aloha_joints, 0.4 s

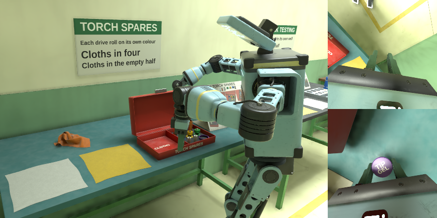R joints 99 51 -122 78 -60 51 -75, 498 -340 48, 4 35 -94, 100 -7 2, 50. L joints 93 80 -85 126 -92 90 -133, 331 379 192, 1 1 -100, -3 100 1, 28. Torso joints 515. Base. Camera 207 1308 665, 20 -92 -32, -97 -22 4
[1.616, 1.403, -1.490, 2.197, -1.604, 1.569, -2.317, 0.26, 1.732, 0.898, -2.134, 1.369, -1.040, 0.888, -1.301, 0.45, 0.515, 0.000, 0.000, 0.000]

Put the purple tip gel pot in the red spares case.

[1.614, 1.402, -1.492, 2.195, -1.605, 1.567, -2.317, 0.26, 1.871, 0.922, -2.122, 1.337, -0.997, 1.059, -1.317, 0.38, 0.516, 0.000, 0.000, 0.000]
